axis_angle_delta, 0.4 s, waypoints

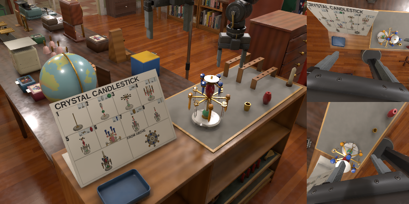R 509 -58 275, 0 0 -100, -83 -56 0, 78. L 559 287 491, 0 0 -100, -34 -94 0, 110. Camera 132 850 728, 54 -63 -56, -76 -65 -1

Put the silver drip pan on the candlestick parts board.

right position: 3.6 6.8 -0.2; rotation: 0.14 -0.06 0.99 1.4
left position: 0.0 0.0 0.0
